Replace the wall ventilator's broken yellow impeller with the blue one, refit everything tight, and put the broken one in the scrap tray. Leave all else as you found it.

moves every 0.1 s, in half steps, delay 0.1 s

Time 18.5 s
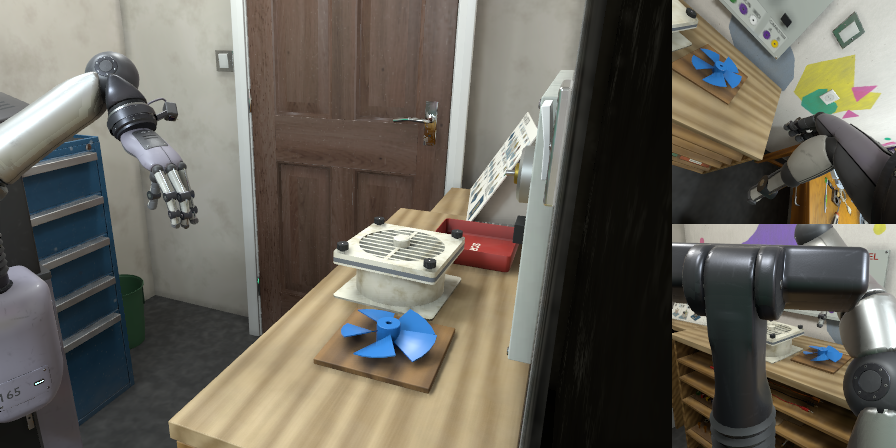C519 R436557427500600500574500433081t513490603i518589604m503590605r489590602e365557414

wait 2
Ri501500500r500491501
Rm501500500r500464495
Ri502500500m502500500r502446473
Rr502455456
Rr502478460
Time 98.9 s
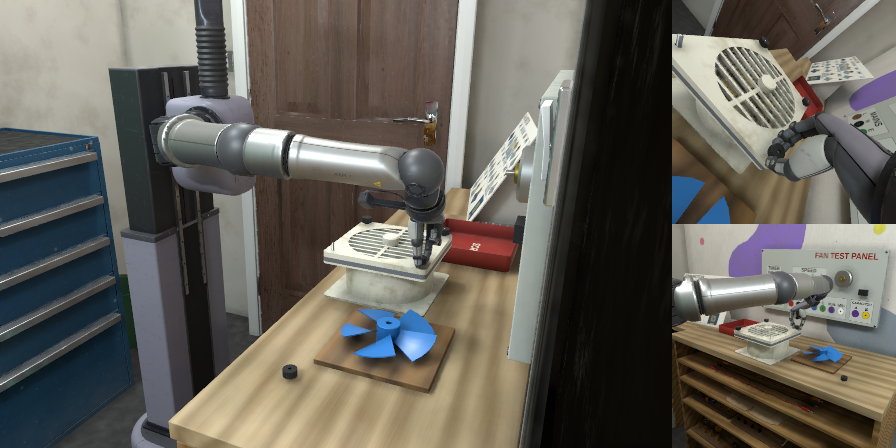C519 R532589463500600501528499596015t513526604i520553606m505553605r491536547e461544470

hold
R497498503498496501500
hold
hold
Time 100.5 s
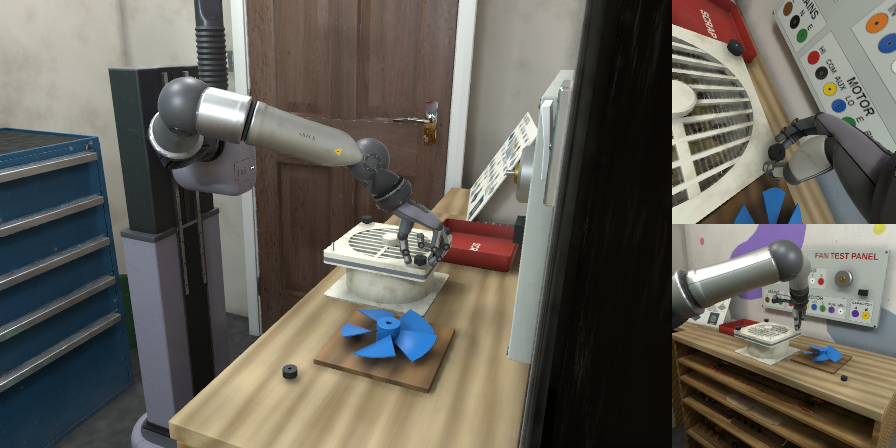C519 R531590464499600500599501487028t513520605i519560605m505559605r491534554e438521462

R500496500500608500500r500500502
R501496498500620500500
R501496498499628498500
R501496498499632498500e582492579
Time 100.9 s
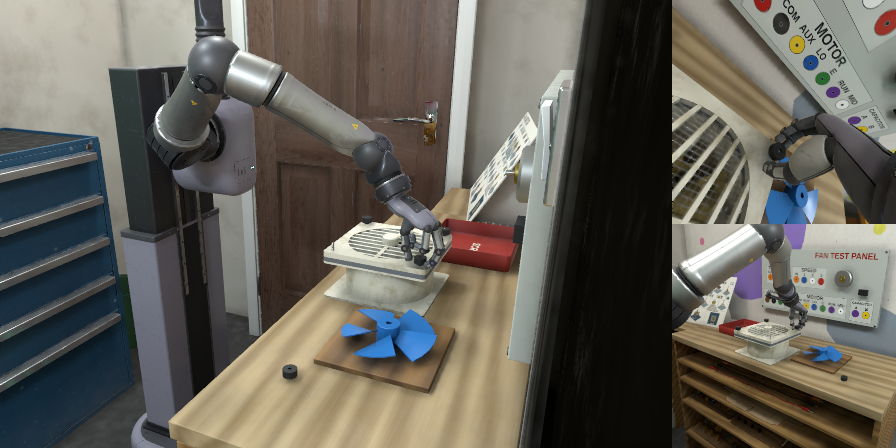C519 R531590463499600500567501426028t513519605i519560605m505559605r491534555e450508477

R499498502499634498500
R501500504498634499500
R500500506500634500500e583560554
R500500506500632500500
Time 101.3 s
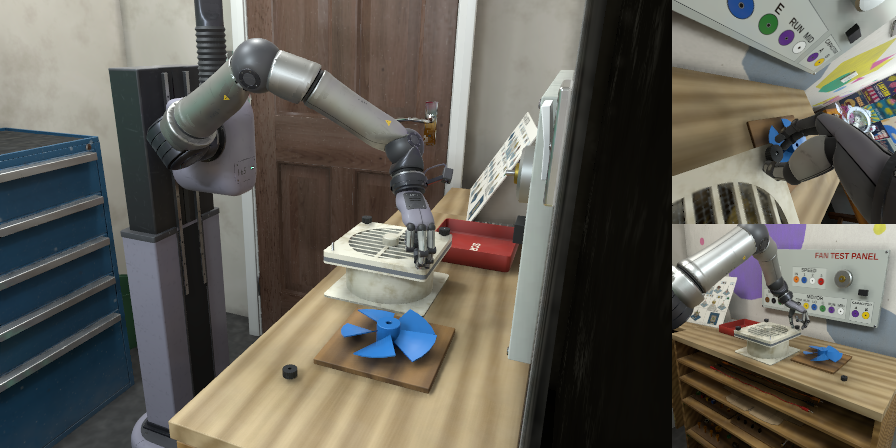C519 R532589463500600500490500401028t513519605i519560605m505559605r491534555e465513489

R499500504500624500500
R497498503500612500500
R497498503500588500500
R497496503500552500500
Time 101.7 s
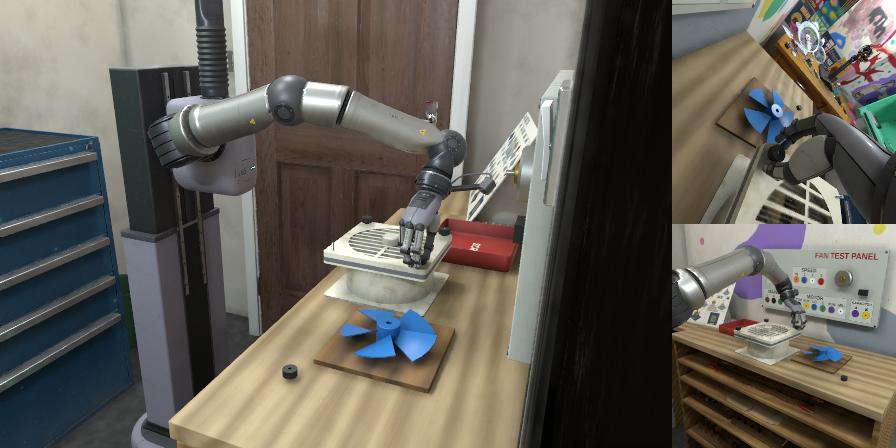C519 R532590463500600500428500431028t513519605i519560605m505559605r491534555e476530495

hold
hold
hold
hold
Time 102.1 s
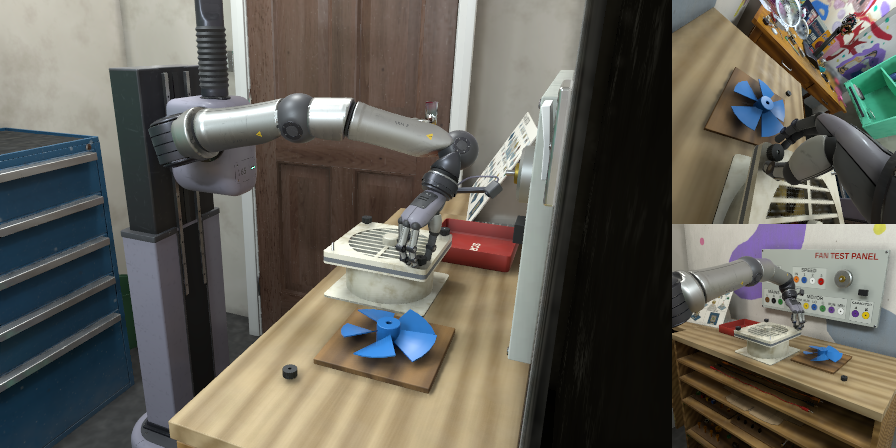C519 R531589463500600500421500438028t513519605i519560605m505559605r491534555e477534496

R499498502500498500500t500505500i500496500m500495500
R499498502
R499498502500496500500t500505500i500496500m500495500
R499498502498490499500t500505500i500495500m500495500
R500498500498462499500t500499500m500496500
